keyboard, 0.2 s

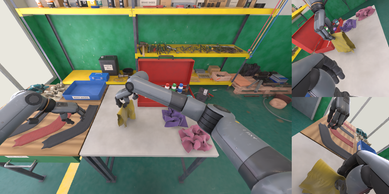R -135 488 458, 0 100 0, -99 0 17, 0, tips 18 44 120, 25 58 124, 6 53 123, -14 43 56. L -373 487 352, -1 100 0, -83 -1 -56, 28, tips 17 -24 123, 26 -69 124, 6 -69 124, -13 -40 66. Base. Head 0 42. Camera 1461, 0 67 74, 100 0 0

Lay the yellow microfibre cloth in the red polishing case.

R> d4 r17 e3 L> x1
